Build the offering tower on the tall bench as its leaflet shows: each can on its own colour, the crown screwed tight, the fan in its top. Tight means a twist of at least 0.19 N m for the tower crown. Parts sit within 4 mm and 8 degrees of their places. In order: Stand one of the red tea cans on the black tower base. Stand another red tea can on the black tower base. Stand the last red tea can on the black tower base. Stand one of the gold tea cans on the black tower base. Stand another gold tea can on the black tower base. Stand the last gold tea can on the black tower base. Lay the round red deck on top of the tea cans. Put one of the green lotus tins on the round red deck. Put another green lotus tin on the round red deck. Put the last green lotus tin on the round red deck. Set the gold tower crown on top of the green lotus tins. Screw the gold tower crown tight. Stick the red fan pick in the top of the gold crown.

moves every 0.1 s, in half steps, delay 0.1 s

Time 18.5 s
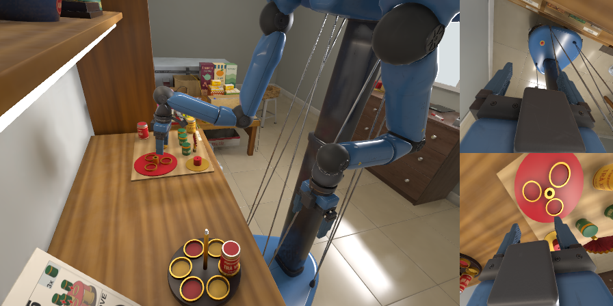C532 R435631463490599500502500600071e518592472 L568631369500600500455500589094e640573405

R438498591501512503500
R437498593502512504500
R437500593502512504500
R437498593501512503500
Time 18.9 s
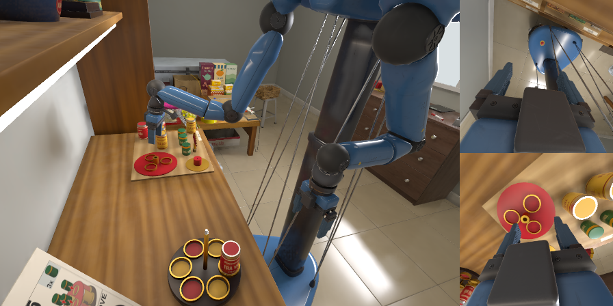C532 R422631484488599501511500599071e507588477 L568631369500600500455500589094e640573405

R440498592501512503500
R440498592502510504500
R440498592502510504500
R440498592502512504500
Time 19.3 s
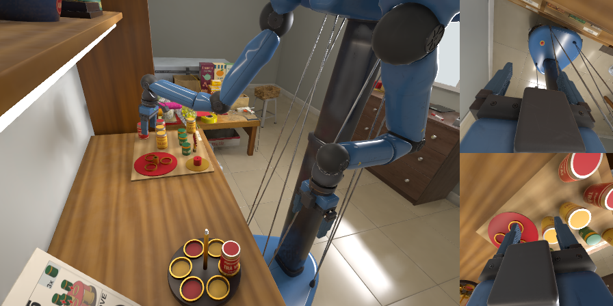C532 R409631504487599502520500598071e494582485 L568631369500600500455500589094e640573405

R441498586502512504500
R447498578501512503500
R460500562501512503500
R472502544502510504500
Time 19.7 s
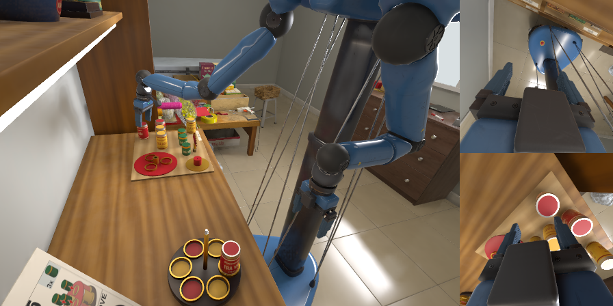C532 R397631523485599504528500596071e481570495 L568631369500600500455500589094e640573405

R481508526502508504500
R490510512501508503500
hold
R500502500
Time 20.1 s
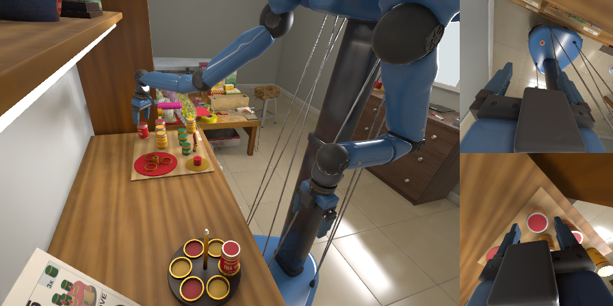C532 R392633530484598506535500594071e476564498 L568631369500600500455500589094e640573405

hold
hold
R500514500
R500528500
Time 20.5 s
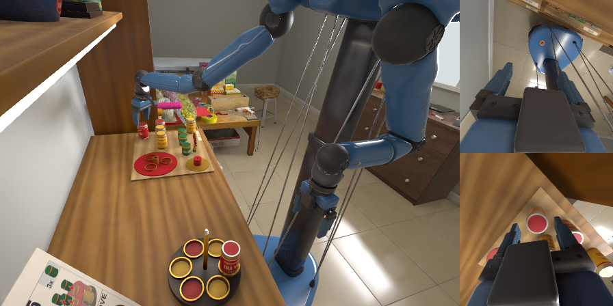C532 R392634530483598506535500594071e476564498 L568631369500600500455500589094e640573405

R500538500
R499542502
R500534500
R500520500
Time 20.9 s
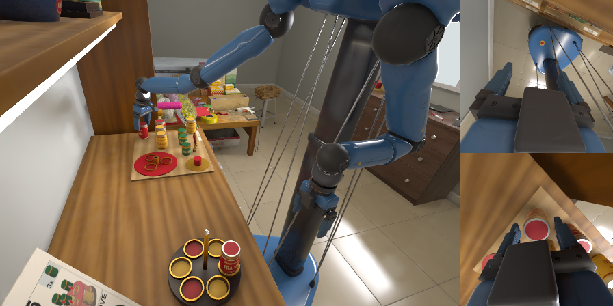C532 R392642530484598506535500594071e474562499 L568631369500600500455500589094e640573405

R501508498
hold
hold
R500500500501500498466
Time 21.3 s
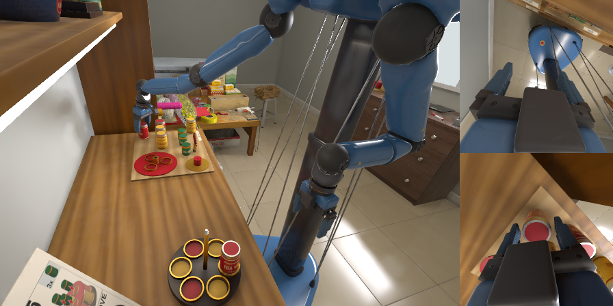C532 R392644530483598506535500594071e473561500 L568631369500600500455500589094e640573405

hold
R499500502500500500500
hold
hold
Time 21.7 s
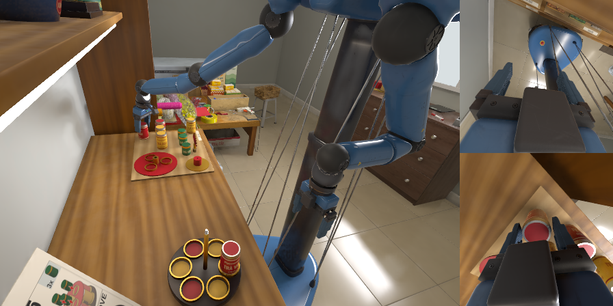C532 R392644530484599506535500594056e472560500 L568631369500600500455500589094e640573405

hold
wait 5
R499498497
hold
R500498500
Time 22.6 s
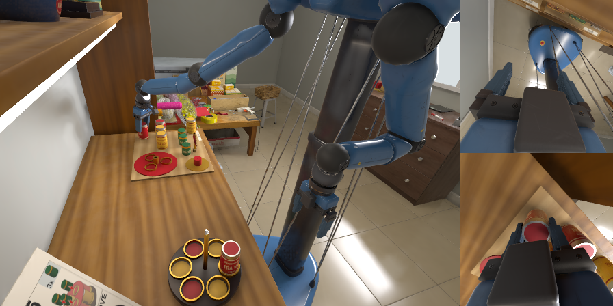C532 R392644530484598506535500594050e472560500 L568631369500600500455500589094e640573405

hold
R500494500
R501482498500498500500
R504472493500496500500
R512466470500494500500
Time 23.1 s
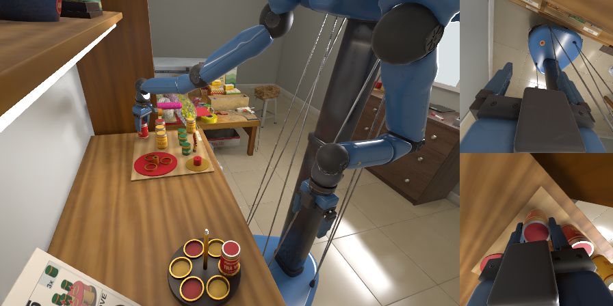C532 R392642530484598506534500594050e473561499 L568631369500600500455500589094e640573405

R526460443500492500500
R536466419500490500500
R543474404500488500500
R545482398500488500500
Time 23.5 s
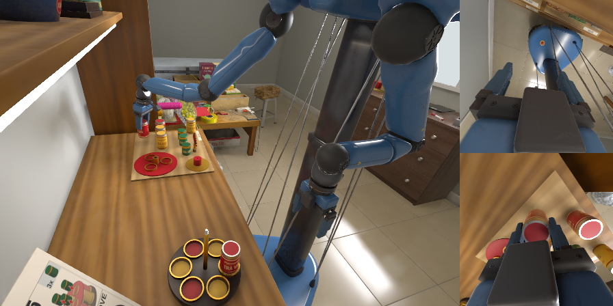C532 R398635516483598505528500596050e483573492 L568631369500600500455500589094e640573405

R545488398498490499500
R547492399498490499500
R547492399500488500500
R545494398500488500500
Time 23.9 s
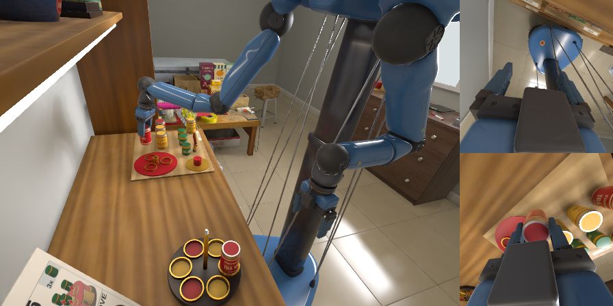C532 R408632494483598504520500598050e496583482 L568631369500600500455500589094e640573405

R546494396498490499500
R546496396498490499500
R546496396500490500500
R545498398500488500500
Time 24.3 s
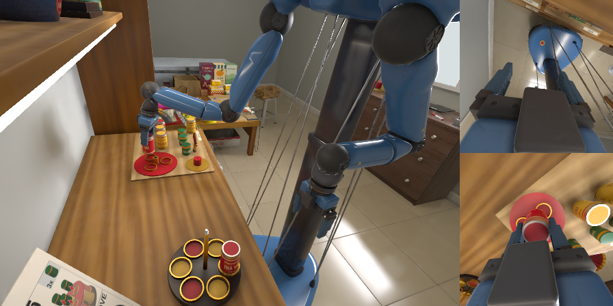C532 R418631471482598502512500599050e506588474 L568631369500600500455500589094e640573405

R545498398498488499500
R545498398498490499500
R545498398500490500500
R545498398500488500500
